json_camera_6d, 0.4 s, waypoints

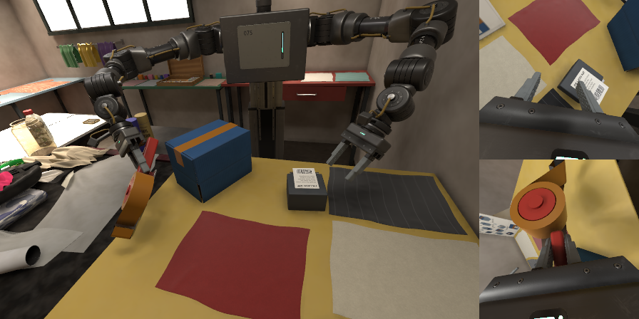R -291 33 680, 49 87 -2, -58 34 74, 22. L 282 26 625, -54 79 29, -31 -51 80, 70. Base. Camera 1366, -8 -84 -54
{"right": {"position": [-0.291, 0.033, 0.680], "rotation": [-0.656, 0.349, -0.669, -0.576, 0.340, 0.743], "gripper": 0.022}, "left": {"position": [0.282, 0.026, 0.625], "rotation": [-0.783, -0.341, -0.521, -0.314, -0.506, 0.803], "gripper": 0.070}, "base": [0.000, 0.000, 0.000]}

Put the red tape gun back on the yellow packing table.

{"right": {"position": [-0.297, 0.103, 0.669], "rotation": [-0.409, 0.122, -0.905, -0.885, 0.189, 0.425], "gripper": 0.000}, "left": {"position": [0.282, 0.025, 0.625], "rotation": [-0.782, -0.342, -0.521, -0.314, -0.505, 0.804], "gripper": 0.070}, "base": [0.000, 0.000, 0.000]}
